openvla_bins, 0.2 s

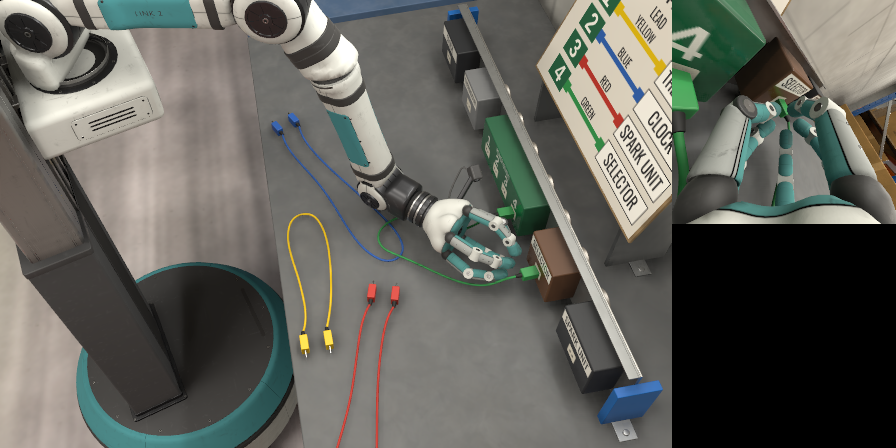R 281 56 1127, 80 50 -34, -60 68 -42, 27, tips 0 -20 146, 19 -6 146, 12 16 147, -12 21 148, -19 -6 146. Base. Camera 1016, -7 -60 -80

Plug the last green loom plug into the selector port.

116 118 124 128 127 128 41 128 128 128 128 128 128 128 128 128 128 125 128 128 128 128 128 128 128
